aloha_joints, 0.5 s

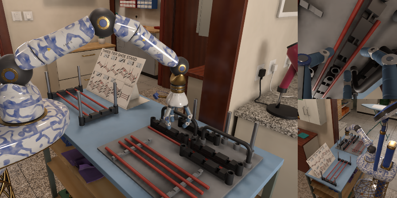R joints 27 57 -4 69 3 54 -32, 566 -292 881, -1 -2 -100, 100 1 -1, 61, tips 0 -39 147, 33 19 147, -33 19 146. Torso joints 579. Base. Camera -102 -852 1366, 62 68 -40, 74 -67 2
[0.471, 0.992, -0.077, 1.209, 0.053, 0.947, -0.550, 0.43, 0.000, -0.039, 0.147, 0.033, 0.019, 0.147, -0.033, 0.019, 0.146, 0.579, 0.000, 0.000, 0.000]

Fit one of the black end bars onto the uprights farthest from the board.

[0.469, 1.078, -0.062, 1.156, 0.065, 0.910, -0.545, 0.43, 0.000, -0.039, 0.147, 0.033, 0.019, 0.147, -0.034, 0.019, 0.147, 0.579, 0.000, 0.000, 0.000]
